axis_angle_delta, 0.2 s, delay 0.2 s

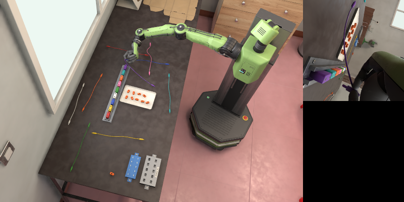R 431 -737 92, 85 -43 -31, 45 89 1, 0, tips 18 37 106, 19 56 107, 6 45 62, -10 44 55. Base. Camera 1500 37 1669, -48 -24 -84, -54 84 7

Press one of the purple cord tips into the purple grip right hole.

position: 0.0 0.0 -0.3; rotation: 0.06 -0.16 -0.98 0.3; thumb: 0.1 0.5 -0.2; index: 0.1 -0.7 -0.4; middle: 0.0 0.0 0.0; ring: 0.0 0.0 0.0
base: 0.0 0.0 0.0
